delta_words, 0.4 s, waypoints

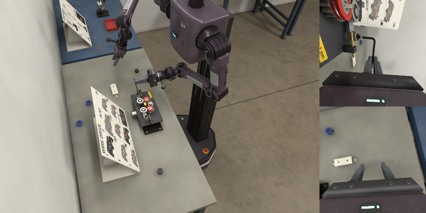R -303 1104 1290, -43 90 -10, -22 0 97, 51. L -141 1089 1085, -97 9 -24, -9 -100 -2, 5. Base. Camera 1224, 0 77 63, 100 0 0

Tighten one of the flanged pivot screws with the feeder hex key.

R right 0 L left 1 down 8 near 1 close 5 B500500500
